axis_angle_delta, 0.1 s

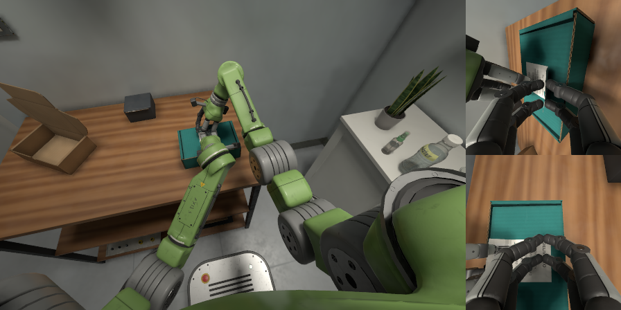R 622 -3 895, 0 47 -88, 100 5 3, 0, tips 19 -6 146, 18 7 146, -18 5 145, -18 -9 145. L 537 -22 902, 74 3 -67, -67 -2 -74, 1, tips 19 11 145, 18 -7 143, -18 -7 143, -18 10 145. Base. Head -12 56. Camera 100 -15 1469, 54 -12 -83, -21 -98 0

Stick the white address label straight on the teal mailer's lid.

right position: -0.1 -0.1 -0.9; rotation: 0.18 0.93 0.32 0.4; thumb: 0.0 0.2 -0.2; index: 0.0 -0.4 -0.2; middle: 0.0 -0.2 0.0; ring: 0.0 0.5 -0.1
left position: 0.0 0.0 0.0; rotation: 0.41 0.91 0.02 0.1; gripper: 0.5; thumb: 0.0 0.2 -0.1; index: 0.0 -0.3 0.0; middle: 0.0 -0.2 0.0; ring: 0.0 0.1 -0.1
base: 0.0 0.0 0.0
